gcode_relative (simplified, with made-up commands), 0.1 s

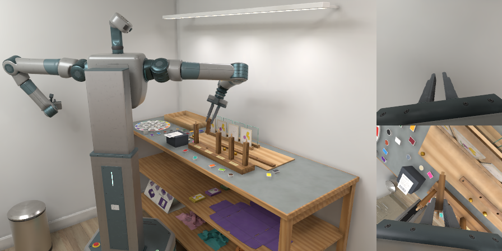R 346 -483 182, -21 35 -91, -22 -93 -30, 23. L 361 652 294, 87 50 4, 50 -87 -1, 22. Base. Camera -1654 -686 774, 94 16 -30, 17 -99 -2

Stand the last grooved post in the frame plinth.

T1 G91 G1 X-8.8 Y0.4 Z3.3 A-0.2 B3.4 C-2.4 S0.0
